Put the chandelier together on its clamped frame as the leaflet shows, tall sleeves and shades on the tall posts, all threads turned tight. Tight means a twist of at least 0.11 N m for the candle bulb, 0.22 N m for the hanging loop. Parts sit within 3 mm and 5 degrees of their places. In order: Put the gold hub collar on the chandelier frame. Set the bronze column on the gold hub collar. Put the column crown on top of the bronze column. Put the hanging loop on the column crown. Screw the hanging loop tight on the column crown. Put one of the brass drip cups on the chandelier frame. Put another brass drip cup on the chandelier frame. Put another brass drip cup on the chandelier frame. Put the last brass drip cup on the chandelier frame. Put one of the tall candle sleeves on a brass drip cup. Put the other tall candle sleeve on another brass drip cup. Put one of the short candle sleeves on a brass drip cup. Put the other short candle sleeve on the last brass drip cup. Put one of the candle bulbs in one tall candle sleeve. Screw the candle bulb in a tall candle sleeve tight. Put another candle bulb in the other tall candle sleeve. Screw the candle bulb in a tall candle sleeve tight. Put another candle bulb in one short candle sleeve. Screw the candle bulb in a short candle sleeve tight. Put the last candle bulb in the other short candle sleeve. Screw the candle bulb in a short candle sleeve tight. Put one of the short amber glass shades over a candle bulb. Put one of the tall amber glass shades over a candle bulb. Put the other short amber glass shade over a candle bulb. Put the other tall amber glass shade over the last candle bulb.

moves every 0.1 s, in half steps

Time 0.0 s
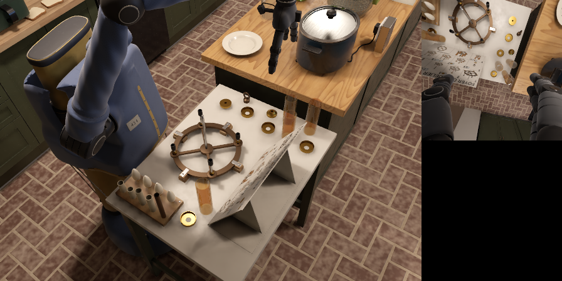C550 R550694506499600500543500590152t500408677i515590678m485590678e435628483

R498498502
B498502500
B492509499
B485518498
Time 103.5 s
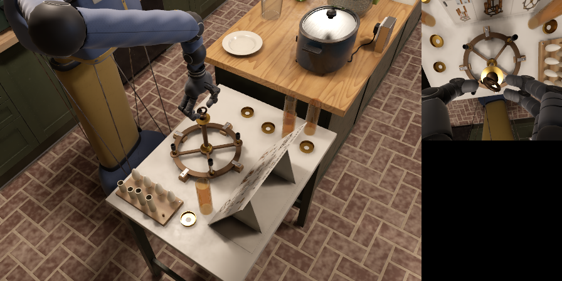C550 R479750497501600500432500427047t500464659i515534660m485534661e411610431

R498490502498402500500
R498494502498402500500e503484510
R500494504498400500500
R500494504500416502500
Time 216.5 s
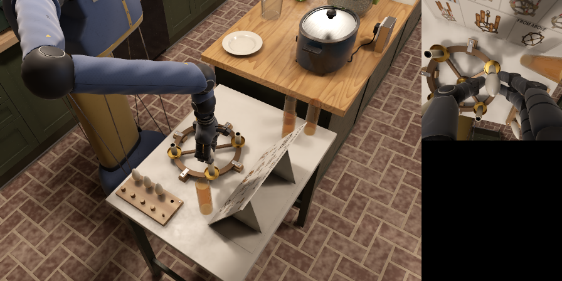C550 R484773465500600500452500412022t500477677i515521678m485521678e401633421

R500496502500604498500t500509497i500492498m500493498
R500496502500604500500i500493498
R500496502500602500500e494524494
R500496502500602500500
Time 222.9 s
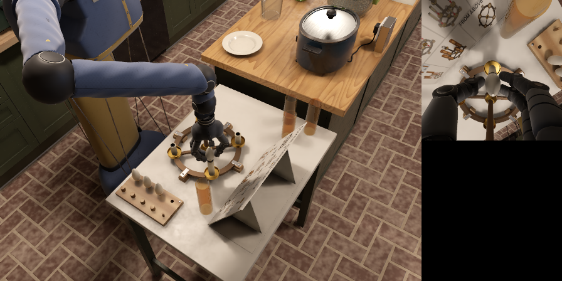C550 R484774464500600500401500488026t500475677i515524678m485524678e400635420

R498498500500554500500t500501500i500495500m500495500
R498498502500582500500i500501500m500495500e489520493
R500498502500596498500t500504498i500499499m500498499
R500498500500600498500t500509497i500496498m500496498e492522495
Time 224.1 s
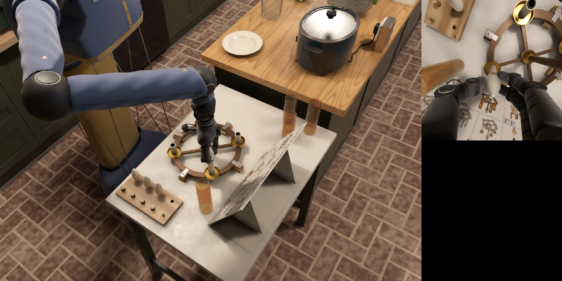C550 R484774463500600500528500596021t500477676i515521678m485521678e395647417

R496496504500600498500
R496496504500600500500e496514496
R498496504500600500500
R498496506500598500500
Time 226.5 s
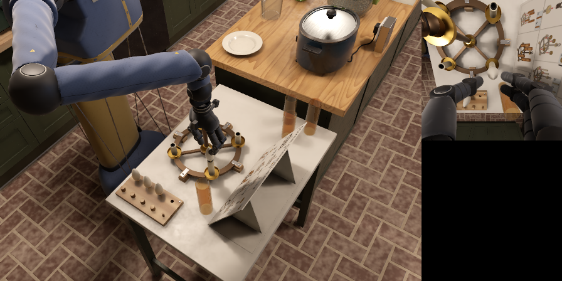C550 R482757464501600500581499442036t500471676i515528677m485529678e391639416

R442434480500426502500e431464483
R415468468500414502500e410484479
R405502465500414502500i500499500e406502479
R411522469500416502500e414514482
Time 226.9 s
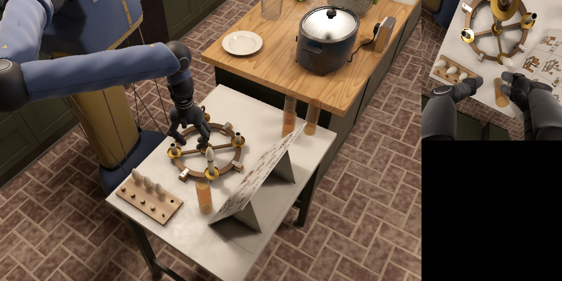C550 R467749458501600500600499496036t500471677i515528678m485529678e374634412

R420534472498418502500e421532484
R424542474498418500500
R424550474498416500500
R424556474498416502500
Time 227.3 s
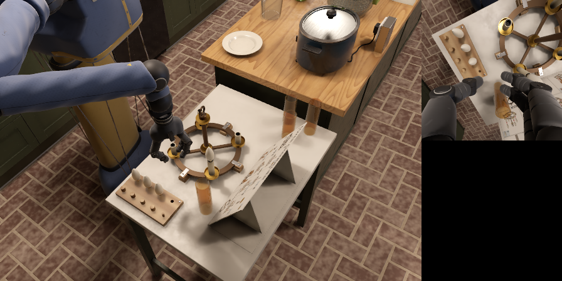C550 R453757452501600500588499547035t500471677i515528678m485529678e357640410

R426560473500416502500e427526495
R430564475500420500500
R440564480498430500500
R455560487498444500500
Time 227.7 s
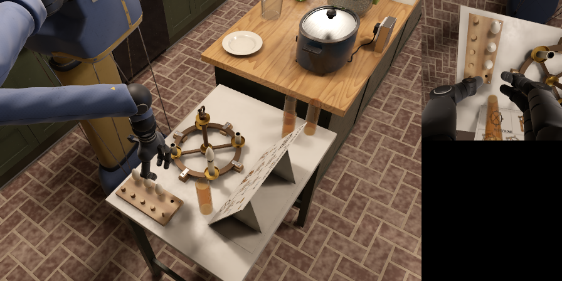C550 R436772446500600500542500591035t500471677i515528678m485529678e344646409

R473552494500460500500
R490538497500478500500
R496522500
R500510502
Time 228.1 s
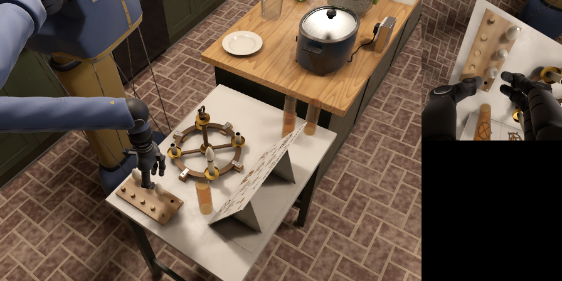C550 R433781444500600500524500597035t500471677i515528678m485529678e342650409

hold
R498498504
hold
hold
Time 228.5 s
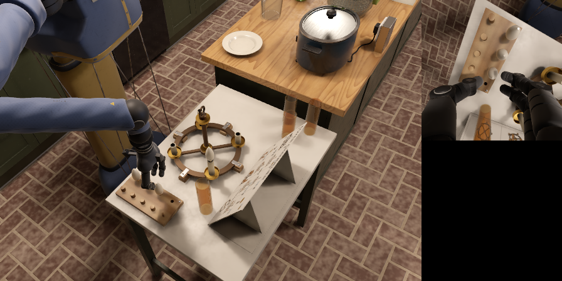C550 R433782445500600500524500597035t500471677i515528678m485529678e342650409

R500516502e506504500
R500536502e510510497
R500552502e516516499
R500554502
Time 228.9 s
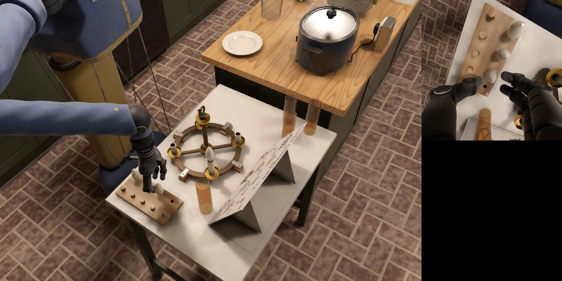C550 R433789444500600500524500597035t500471677i515528678m485529678e345652409

R500550504
R498542502
R498528502498500498500
R498514502
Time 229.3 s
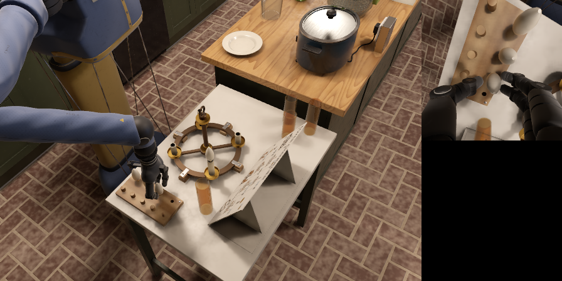C550 R433798444499600500524500597035t500471677i515528678m485529678e348656409

R500504504
hold
hold
hold
Rt500505500i500496500m500495500
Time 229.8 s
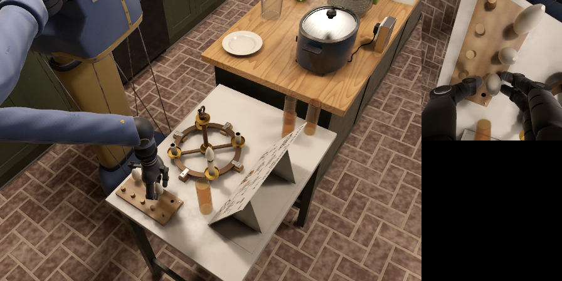C550 R433799444500600500524500597035t500471677i515528678m485529678e348656409

hold
Rt500505500i500496500m500495500
Rt500505500i500496500m500495500
Rt500505500i500496500m500495500
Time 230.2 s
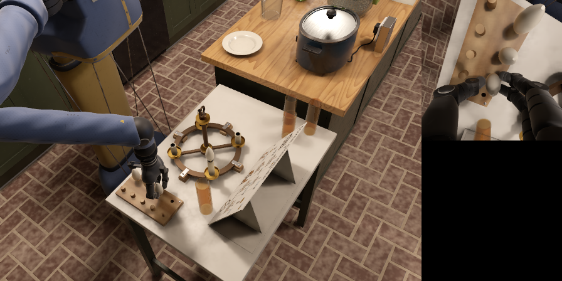C550 R433799444500600500524500597024t500477677i515524678m485523678e348656409

Rt500499500i500501500m500495500
Rt500503499i500498499m500498499
Rt500507497i500495498m500496498
Rt500509497
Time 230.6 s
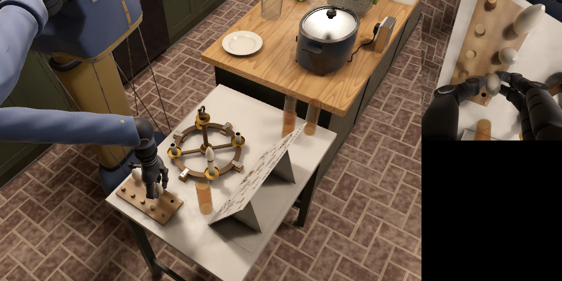C550 R433799444500600500524500597023t500477677i515523678m485522678e348656409

Rt500507498
R498484502i500495499m500495498
R498462502m500494498
R503434510500484500500t500507498
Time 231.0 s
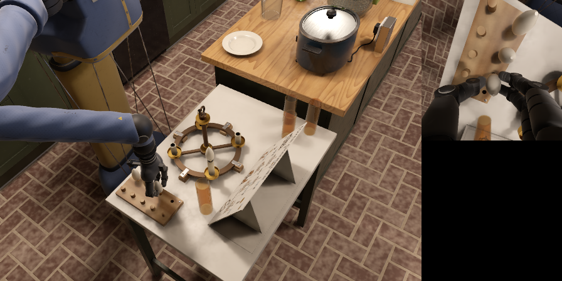C550 R433795444500600500523500597022t500478676i515523678m485522678e347655409

R506412522500456500500e490464499
R517402541500426500500t500508497i500494498m500494498e506458500
R527408560500404502500t500509497i500493498m500493498e530456500
R532420576498392502500e554458502
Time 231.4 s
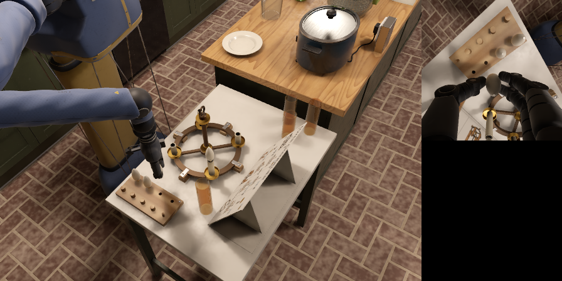C550 R437776454501600500467500594022t500478676i515523678m485522678e348647409

R536428580498386502500
R536432582498386502500
R534440582500386502500e573464511
R532446582500386502500e577460514
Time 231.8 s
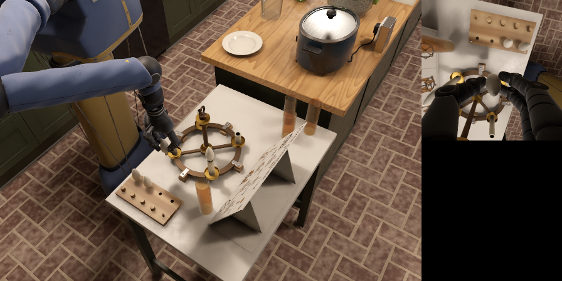C550 R444763470501600500408501539022t500478676i515523678m485522678e362639410

R534448582500388502500e575462514
R536450584500388502500e577466516
R534454584500388502500e578466520
R536456584500386500500e580468526
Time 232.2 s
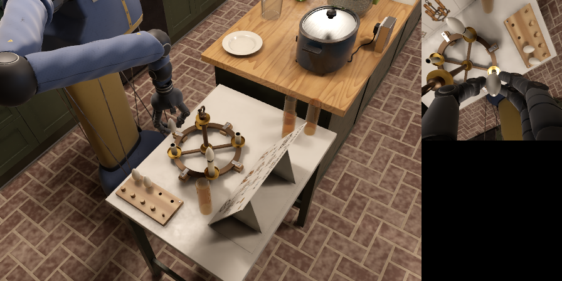C550 R452753487500600500409500459021t500478676i515523678m485522678e380630414

R537458586500386500500e578464528
R537462586500388502500e585466534
R539466587500388502500e587468540
R541470591500388500500e588470544
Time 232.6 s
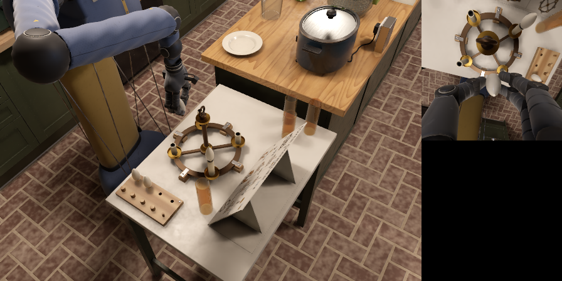C550 R460746504500600499469499405021t500478676i515523678m485522678e400622422

R539476595500388500500e590474549
R541486597500386500500e594484555
R544502601500388502500e601496561
R537528589500394502500e590512553
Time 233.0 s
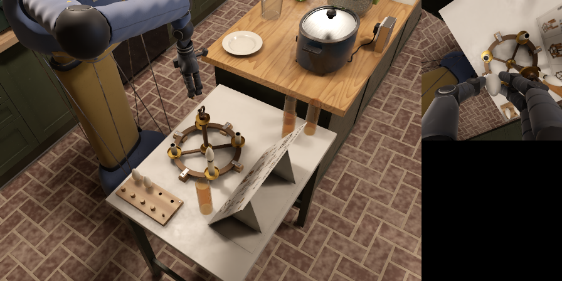C550 R469745525500600499548499412021t500478676i515523678m485522678e423617436

R527556566500404500500
R515568537500428500500
R505564516502464500500
R500546504502490498500
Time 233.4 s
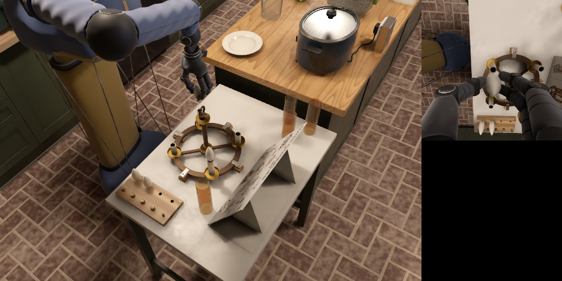C550 R472758531499600500580500440021t500478676i515523678m485522678e435625443

R498528500
R496512502
hold
hold
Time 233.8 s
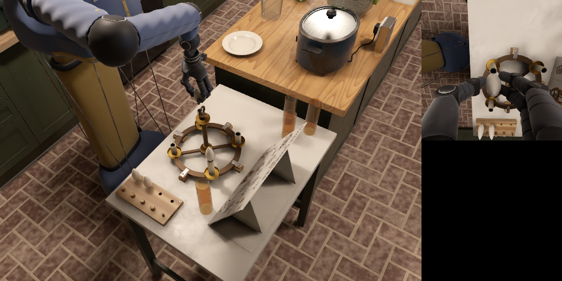C550 R472761531500600500580500440021t500478676i515523678m485522678e436628442

hold
hold
hold
hold
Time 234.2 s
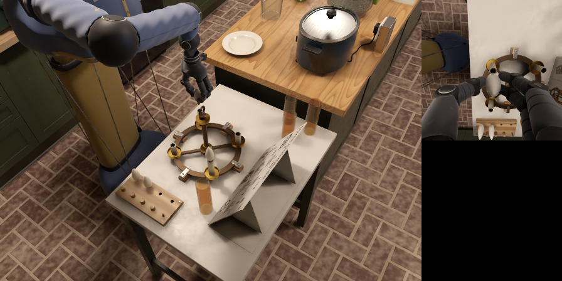C550 R472761531500600500580500440021t500478676i515523678m485522678e436628442

R502514500
R504530498500500502500
R502540500
R500536502e506526502
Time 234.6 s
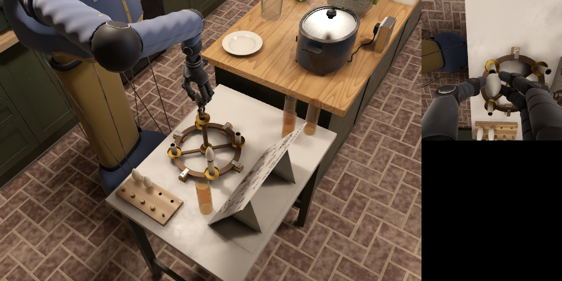C550 R473768531499600500580501440021t500478676i515523678m485522678e437633442

R498526504
R498514504
hold
hold
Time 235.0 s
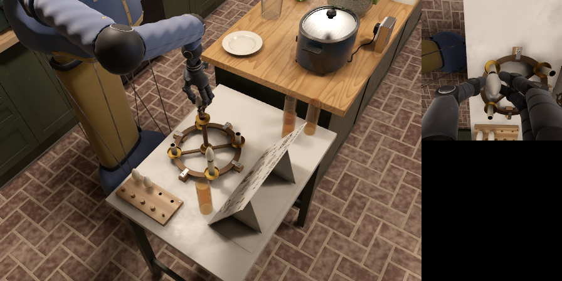C550 R472771531499600500580500440021t500478676i515523678m485522678e438635443

hold
R500504502
R500508502500506500500
R500506504500540500500
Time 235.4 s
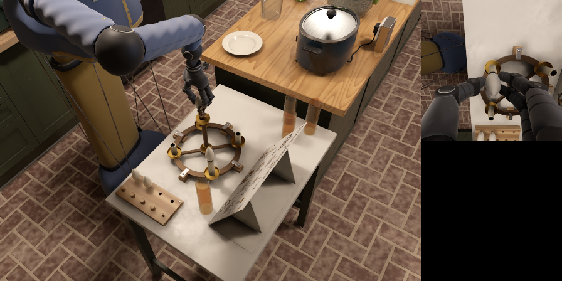C550 R472772531499600500577501437021t500478676i515522678m485521678e438636442

R500502504500578500500
R502502504500598500500e493522492
R502502502500602500500
R502502502500604498500
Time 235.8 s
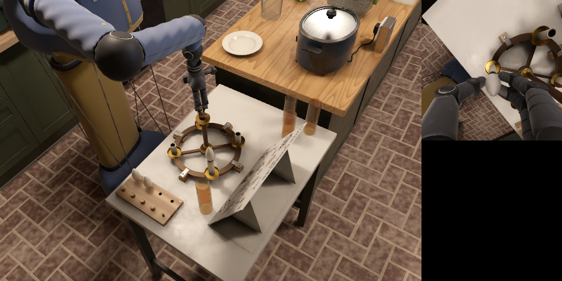C550 R473772531499600501519501402021t500478676i515522678m485521678e437639441

R502502502500604498500e489520489
R502502502500604500500
R502502502500602500500
R500502502500602500500
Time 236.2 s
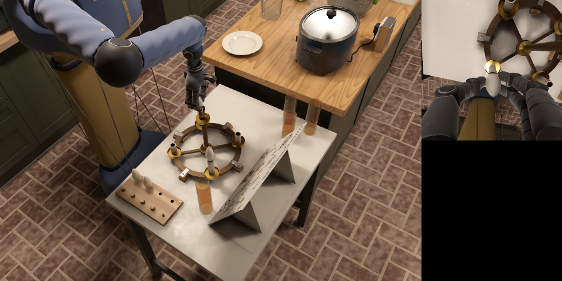C550 R473772531499600501448501415021t500478676i515522678m485521678e435643440

R500502502500602498500e487520487
R500502502500600498500
R500502502500598500500
R500502500500600500500
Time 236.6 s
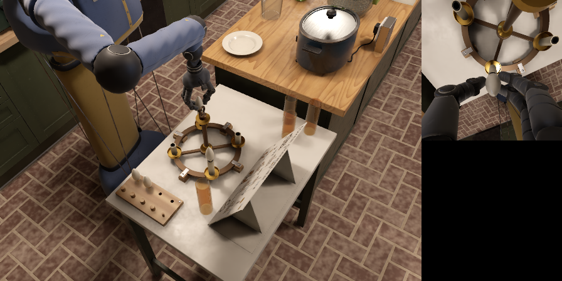C550 R474772531500600501405501470021t500478676i515522678m485521678e434647439

R500502500500598500500
R500500502500598498500
R498500500500600498500e494510494
R498502500502600498500
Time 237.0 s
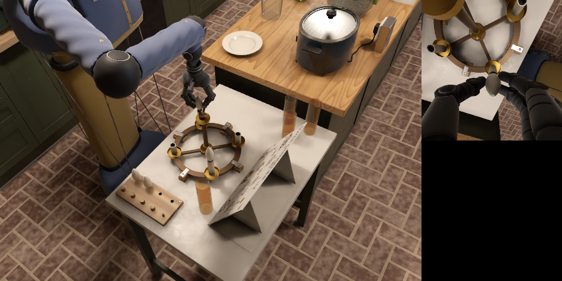C550 R474772530501600500408501540021t500478676i515522678m485521678e433650438

R500502502502598500500e491510493
R498500502500598500500
R498500502500598500500
R498500502500598500500
